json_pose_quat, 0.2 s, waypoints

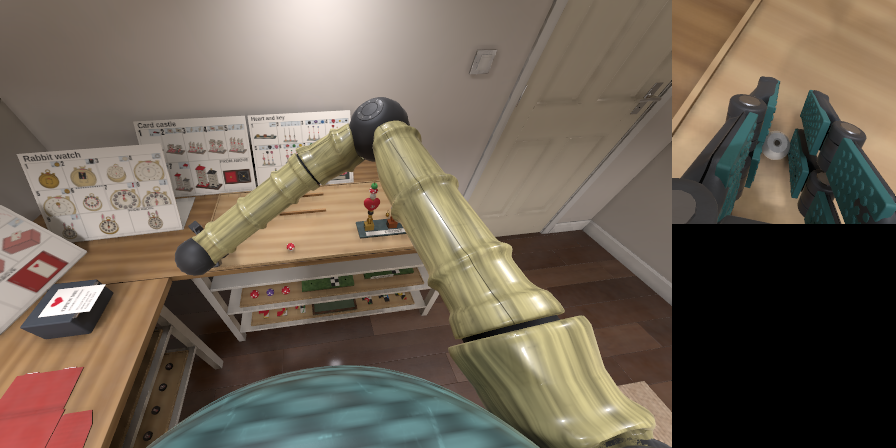R 678 297 50, 73 14 -67, 18 -98 -1, 19. Base. Head -7 45. Camera 131 -10 651, 70 -9 -71, -12 -99 0
{"arm": {"position": [0.678, 0.297, 0.050], "rotation": [0.043, -0.910, -0.081, -0.405], "gripper": 0.019}, "base": [0.000, 0.000, 0.000], "head": [-0.123, 0.786]}

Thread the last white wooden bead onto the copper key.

{"arm": {"position": [0.678, 0.289, 0.080], "rotation": [0.040, -0.910, -0.074, -0.405], "gripper": 0.014}}
